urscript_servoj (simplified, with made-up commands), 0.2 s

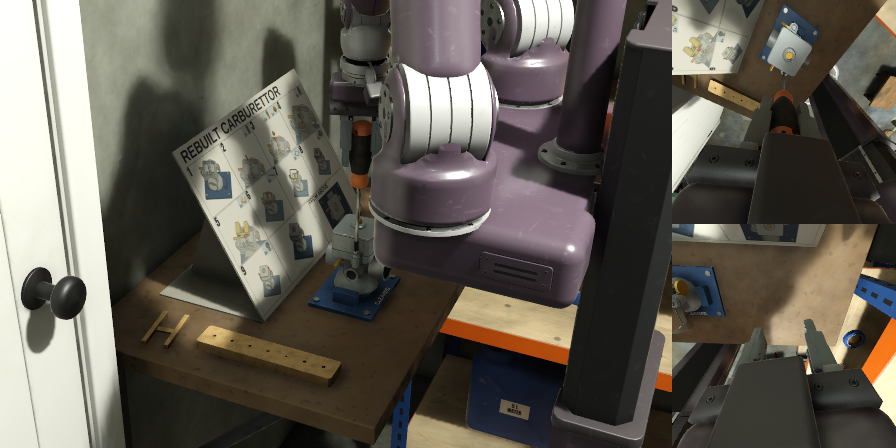R joints 42 12 68 83 0 18 -56, 287 -397 172, -1 1 -100, 22 -97 -1, 50. L joints -58 23 35 90 0 34 -11, 269 -141 268, 0 1 -100, -94 -35 0, 32. Torso joints 873. Base. Camera -191 1050 852, 34 -81 -48, -92 -40 3
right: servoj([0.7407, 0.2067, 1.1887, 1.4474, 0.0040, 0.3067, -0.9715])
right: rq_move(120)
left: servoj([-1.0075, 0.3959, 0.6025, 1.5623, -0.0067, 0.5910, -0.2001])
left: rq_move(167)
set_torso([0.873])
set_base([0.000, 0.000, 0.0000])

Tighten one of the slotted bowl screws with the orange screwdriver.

left: servoj([-1.0085, 0.3950, 0.6024, 1.5635, -0.0088, 0.5898, 0.3021])
left: rq_move(192)
set_base([0.000, 0.000, 0.0002])
